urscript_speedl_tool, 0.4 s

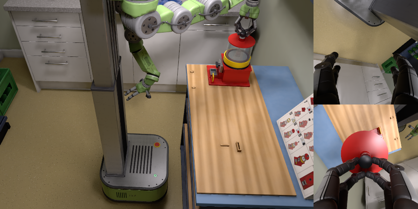R 461 793 1355, -4 100 -2, -93 -3 37, 25, tips 19 -21 147, 18 20 146, -18 6 142, -18 -7 142. L -116 1328 1447, -43 87 26, -82 -25 -51, 126, tips 18 74 147, 18 -74 147, -18 -74 147, -18 74 147. Base. Camera 1939, 1 70 71, 100 -1 0

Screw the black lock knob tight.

speedl(in_tool([0.016, -0.036, 0.000, -0.06, -0.06, 2.15]), a=5) # right
rq_move(234) # right
set_thumb([0.000, 0.000, 0.000]) # right
set_index([0.000, 0.000, 0.000]) # right
set_middle([0.000, 0.000, 0.000]) # right
set_ring([0.000, 0.000, 0.000]) # right
speedl(in_tool([0.000, 0.000, 0.000, 0.00, 0.00, 0.00]), a=5) # left
rq_move(0) # left
set_thumb([0.000, 0.000, 0.000]) # left
set_index([0.000, 0.000, 0.000]) # left
set_middle([0.000, 0.000, 0.000]) # left
set_ring([0.000, 0.000, 0.000]) # left
set_base([0.000, 0.000, 0.000])
